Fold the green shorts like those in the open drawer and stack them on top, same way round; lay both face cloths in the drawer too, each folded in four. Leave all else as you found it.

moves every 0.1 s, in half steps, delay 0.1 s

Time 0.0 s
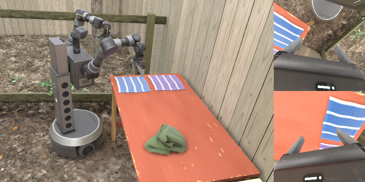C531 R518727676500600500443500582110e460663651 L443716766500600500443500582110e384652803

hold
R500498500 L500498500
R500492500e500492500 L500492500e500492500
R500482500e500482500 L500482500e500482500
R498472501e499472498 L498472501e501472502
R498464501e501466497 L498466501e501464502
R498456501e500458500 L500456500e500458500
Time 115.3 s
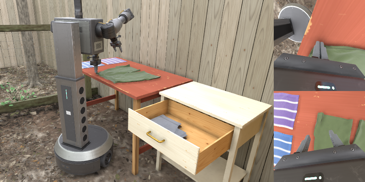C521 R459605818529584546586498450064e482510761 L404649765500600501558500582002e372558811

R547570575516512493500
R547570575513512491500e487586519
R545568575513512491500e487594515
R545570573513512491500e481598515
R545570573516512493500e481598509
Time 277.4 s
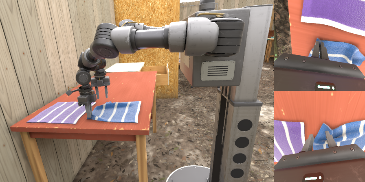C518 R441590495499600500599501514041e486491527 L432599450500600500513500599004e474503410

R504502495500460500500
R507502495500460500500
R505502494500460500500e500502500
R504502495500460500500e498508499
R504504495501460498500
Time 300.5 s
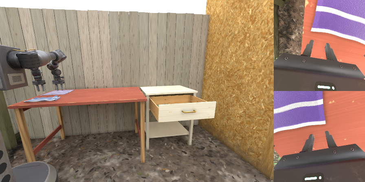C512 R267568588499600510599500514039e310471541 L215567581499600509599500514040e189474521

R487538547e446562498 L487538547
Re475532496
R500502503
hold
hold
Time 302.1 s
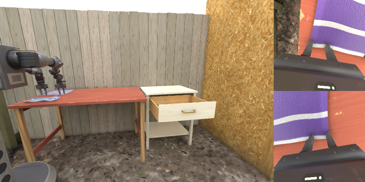C512 R266581595499599511599500514039e300488540 L213581589499599511599500514040e205495521

hold
R501506502 L497508500
R501506502499500498494 L497508500500500500493
hold
hold
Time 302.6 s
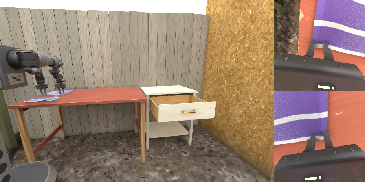C512 R266581595499599511599500514027e299488540 L214581589499599511599500514027e204495521

hold
R501506502500500500494 L497508500498500501494
hold
hold
hold
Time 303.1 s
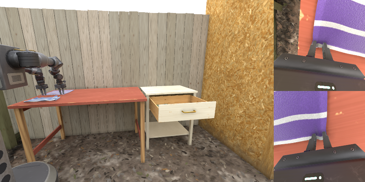C512 R266581595499599511599500514021e299488540 L214581589499599511599500514022e204495521

R500508500500500500493 L497508500498498501493
hold
hold
hold
R500508500499500498492 L497510500500502500492
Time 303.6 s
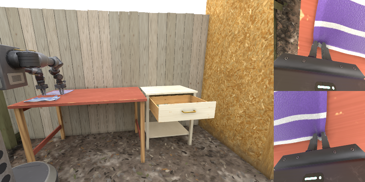C512 R266581595499599511599500514015e299488540 L214581589498599511599500515015e205495521

R500508500497500500492 L497510500500500500492
hold
R504508502500500500500
hold
hold
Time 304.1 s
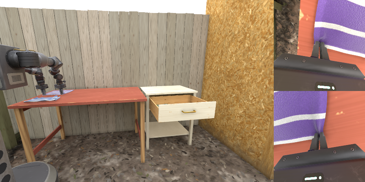C512 R265581595498599511599500514006e299488540 L214581589499599511599499514006e204495521

hold
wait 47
R499502506 L500502497
R496492505498502497500 L504492495497502502500
R496472501 L507474492
R500450490e516470505 L508452487
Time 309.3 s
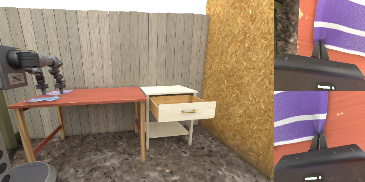C512 R264580596499600510599500514005e298488540 L215580589498599510599500514005e204494521

R505432476499500498500e535454507 L509432476498500501495
R508426467497500500500e538442504 L512424466496500501500
R508422464494500499500 L511422464
R508424464494500499500 L510424463494500499500
R510424463494500499500 L510424463494500499500
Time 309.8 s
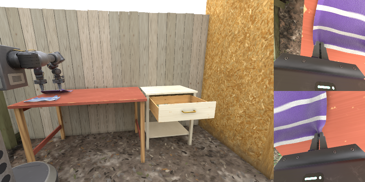C512 R266563589500600508599499513005e305476541 L217564583498600508599501514003e196479522

R510424463494500499500 L510424463493500498500
R511426464493500500500e523440491 L509424466494500499500
R509426466493500500500e516436485 L511424467494500499500e490438487
R509424468494500499500e514432482 L511424467494500499500e497434482
R511424467494500499500e512430479 L509424466494500499500e499436481
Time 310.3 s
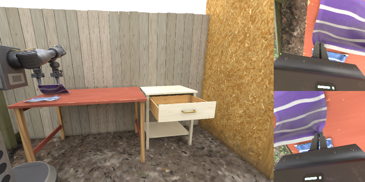C512 R268545581500600503599500514005e312461539 L219545574499600504599501513003e190464519

R511424467494500499500e511434477 L509424466494500499500e502434479
R509426466494500499500e509436476 L509426466494500499500e503436478
R509436468e509442476 L507436470e502446479
R507448472e511454477 L507450472497500500500e496454481
R507456475 L507456475e497456480
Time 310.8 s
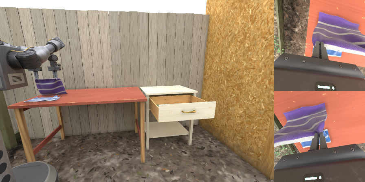C512 R270527573501600500599499514005e316445533 L222527566499600500599501513003e190448514

R505458476 L505458476e497460480
R505468479 L503468480
R504478485 L503478483
R501490492 L501490492
hold
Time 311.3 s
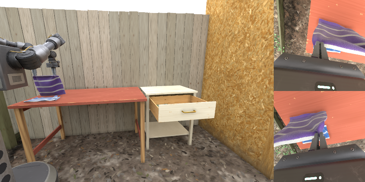C512 R272519568500600500599500514005e319438530 L223519561499600500599501514003e188440510

R500500500
hold
hold
hold
hold
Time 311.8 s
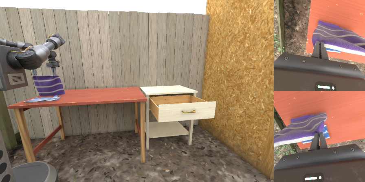C512 R272519568500600500599500514005e319438529 L223519561499600500599501513003e188439509

hold
hold
hold
hold
hold
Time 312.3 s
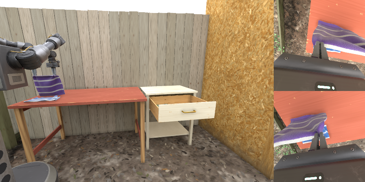C512 R272519568500600500599500514005e319438529 L223519561499600500599501513003e188439509

hold
hold
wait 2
R500492490 L503486490
R501486482e506480488 L504472482
R502482476e508472484 L507462475502498499500e490466480
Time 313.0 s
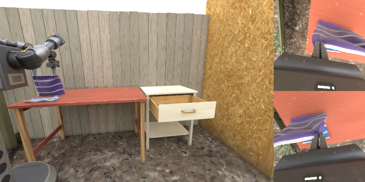C512 R271519568500600500599500514005e320438529 L223519561499600499599501513003e188439509

R504482475e511474484 L505464474e491464477
R502488476e513484490 L503474478e491470482
R503494480 L501486482499500498500e490484487
R503498483 L503494483
R502498486 L503494483
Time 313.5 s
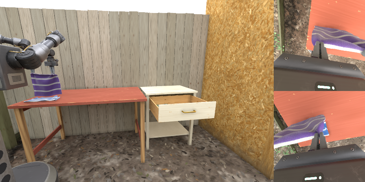C512 R272516562500600500599500514005e322433526 L224512555500600500599500514003e186432505

R500498487
hold
hold
hold
hold
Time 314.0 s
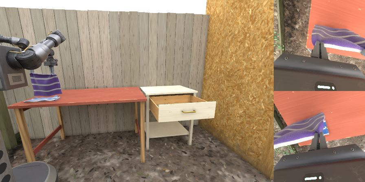C512 R272515560500600500599500514005e324432526 L224511553500600500599500514003e185431504

hold
R500500500
hold
hold
hold
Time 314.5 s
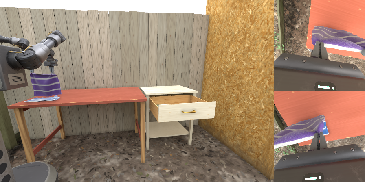C512 R272515560500600500599500514005e323433526 L224511553500600500599500514003e185431504

hold
hold
hold
hold
hold
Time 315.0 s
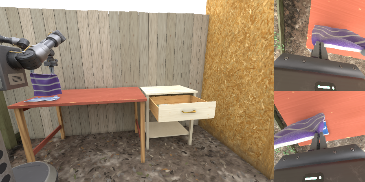C512 R272516560500600500599500514005e323433526 L224511553500600500599500514003e185431504

hold
hold
hold
hold
hold
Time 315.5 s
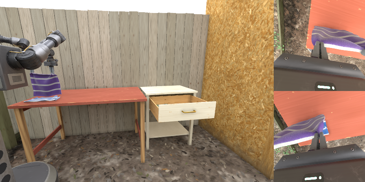C512 R272516560500600500599500514005e323433526 L224511553500600500599500514003e185431504

hold
hold
hold
hold
hold
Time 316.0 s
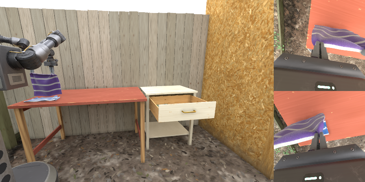C512 R272516560500600500599500514005e323433526 L224511553500600500599500514003e185431504

hold
hold
hold
hold
hold
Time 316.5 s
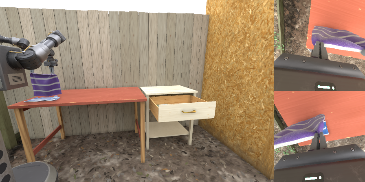C512 R272516560500600500599500514005e323433526 L224511553500600500599500514003e185431504

hold
R501516494 L501518494
R503532490 L503536490
R501542494 L501544494
R499536508 L499538508
R495532531 L495534531
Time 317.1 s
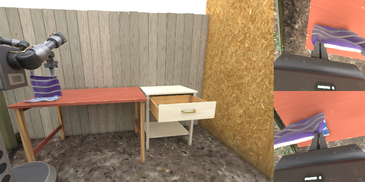C512 R273521559501600500599499514005e325435528 L225517552500600500599500514003e183434506

R492530553501500502500 L492532553
R489538573504500502500 L489540573504500502500
R489546586507500502500 L489548586508500501500
R488554591508500501500 L488558591511500502500
R488558591511500502500 L486562592511500502500
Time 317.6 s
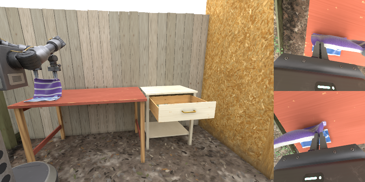C512 R271531575499600502599500514005e318443532 L223527568500600502599500514003e190443511

R488554581513500500500 L486556582512500503500
R490546570514498502500 L491546572514500502500
R490540564511498502500 L493540565513500500500e533566521
R491536562511500502500e471556514 L491538559511500502500e536572518
R491530552510500500500e474554512 L492534550508500501500
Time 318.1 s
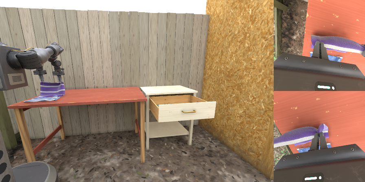C512 R268543593498599511599500515005e308456537 L220539586499599511599500514003e199458518

R494526539508500501500 L493526540508500501500
R497518530506500501500 L495518531507500502500
R498514524506500501500 L496514525506500501500
R496510515 L499510516
R498504507503500500500 L499504508503500500500
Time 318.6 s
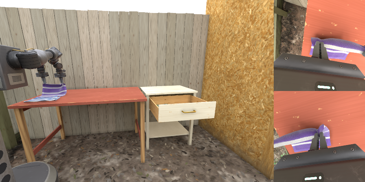C512 R267548602498599516599500515005e302466539 L219545595498599517599500514003e207471520

hold
hold
hold
hold
hold
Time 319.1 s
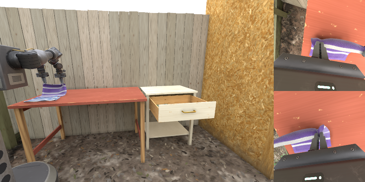C512 R266549602497599517599500514005e302466539 L219545595497598517599500514003e208472520

L498502501
L498502501
hold
hold
R505520484497502500500 L506524478497500500500
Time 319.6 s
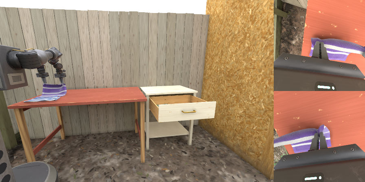C512 R266549602497599517599500514005e302466539 L218546596497598517599500514003e208472520

R511538467 L514546455496500498500
R515550449494502499500 L516554438493500498500
R513544440492500499500 L514546435490500497500
R511536437489500498500 L512540436489500498500
R512530439489500498500 L512536439489500498500
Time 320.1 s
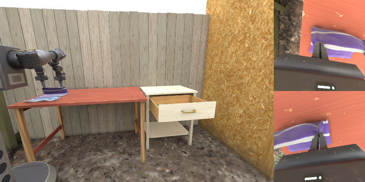C512 R269558592498599513599500514005e309468540 L221556584498599512599500514003e197470521

R510530443489500498500 L509534441489500498500
R508534444489500498500 L508538444489500498500
R507540445489500498500 L508544447489500498500
R506546448490500500500 L508550450490500497500
R507550455492500499500 L505552456492500499500
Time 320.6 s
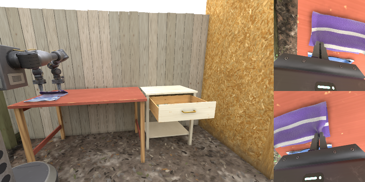C512 R271566578500600504599500513005e316471541 L224566570500600503599500514003e190473521

R505550464494500499500 L505552464494500499500
R504546475 L503548473
R503542480497500500500 L503542480
R502526489 L500526490
hold
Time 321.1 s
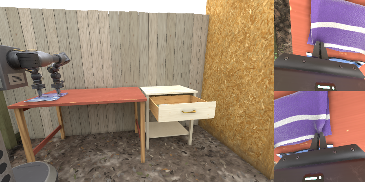C512 R272578571500600500599500513005e318478542 L225578563500600500599500514003e187480522

R500500500
hold
hold
hold
R500488497501500502500 L500490497497500500500
R502478496501498502521 L499482496498500501523
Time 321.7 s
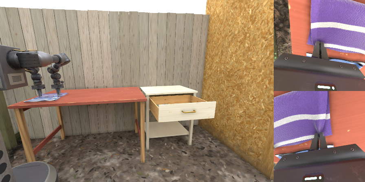C512 R272578571500600500599500513005e318479542 L224578563500600500599500514003e187481522

R510480497 L492482496
R516492498500500500540 L484492495500500500540
R522498503500500500540 L478496497499500498527
R522492503500500500539 L476492498499500498525
R520466503 L480466497500500500500
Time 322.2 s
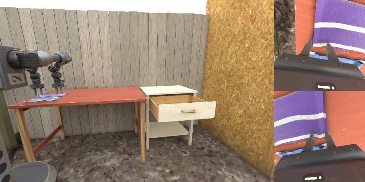C512 R276575571500600500599500514042e322477542 L221575562500600499599500514055e184479521

R510442500e512454493 L490442497
R503450500 L496450498
L499478498
R500498500
hold
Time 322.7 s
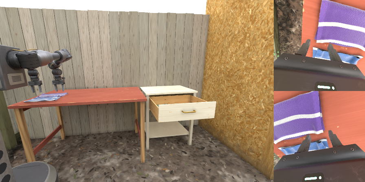C512 R277567571500600501599500514060e325470541 L219567561500600500599500514060e180473520

hold
hold
L500498497
L500498497
R500500500 L502498499
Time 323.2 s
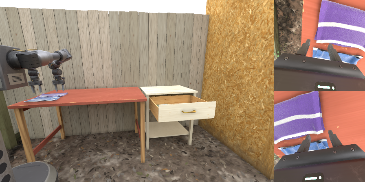C512 R278567571500600500599500514060e325470541 L219567561500600500599500514060e180473520

hold
hold
hold
hold
R488494511500500500504 L512494469500500500504
